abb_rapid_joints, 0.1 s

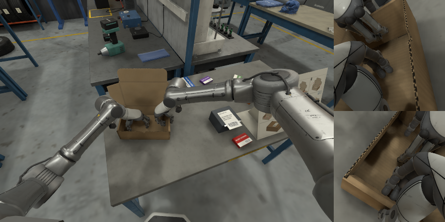R joints 75 24 -93 84 86 -49 -19, 606 31 49, 2 -31 -95, -5 95 -31, 23, tips 15 29 134, 25 68 134, 6 69 134, -11 45 66. L joints 20 31 -25 102 57 -72 -33, 584 189 18, 1 -1 -100, -40 92 -1, 74, tips 11 -6 134, 26 -96 135, 7 -96 135, -11 -44 71. Torso joints 801. Base. Head 3 49. Camera 130 5 697, 65 4 -76, 6 -100 0
T_ROB_R: MoveAbsJ [75.5,24.4,-92.8,84.5,85.9,-49.2,-19.2], vmax, fine, tool0;
T_ROB_R: g_MoveTo 22.5;
T_ROB_R: Set_thumb [15.1,29.5,133.6];
T_ROB_R: Set_index [25.3,67.8,134.0];
T_ROB_R: Set_middle [6.4,68.7,133.7];
T_ROB_R: Set_ring [-10.8,44.6,65.6];
T_ROB_L: MoveAbsJ [20.0,31.2,-25.0,101.7,57.5,-71.9,-32.7], vmax, fine, tool0;
T_ROB_L: g_MoveTo 73.8;
T_ROB_L: Set_thumb [11.3,-6.0,134.2];
T_ROB_L: Set_index [25.9,-95.9,135.1];
T_ROB_L: Set_middle [6.8,-96.1,135.3];
T_ROB_L: Set_ring [-10.7,-43.6,71.3];
Set_torso [801.0];
Set_base [0.0,0.0,0.0];
Set_head [3.4,49.1];

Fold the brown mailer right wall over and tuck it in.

T_ROB_R: MoveAbsJ [75.9,23.1,-93.4,83.0,85.9,-50.3,-19.0], vmax, fine, tool0;
T_ROB_R: g_MoveTo 7.8;
T_ROB_R: Set_thumb [15.6,43.4,130.1];
T_ROB_R: Set_index [24.7,64.8,133.8];
T_ROB_R: Set_middle [6.5,65.3,133.0];
T_ROB_R: Set_ring [-10.8,45.6,63.6];
T_ROB_L: MoveAbsJ [19.7,31.0,-24.8,100.4,58.6,-70.8,-34.5], vmax, fine, tool0;
T_ROB_L: g_MoveTo 58.8;
T_ROB_L: Set_thumb [12.1,-14.1,134.0];
T_ROB_L: Set_index [25.9,-96.0,135.1];
T_ROB_L: Set_middle [6.9,-93.8,136.2];
T_ROB_L: Set_ring [-10.7,-43.6,71.4];
Set_torso [800.1];
Set_base [0.0,-0.1,0.0];
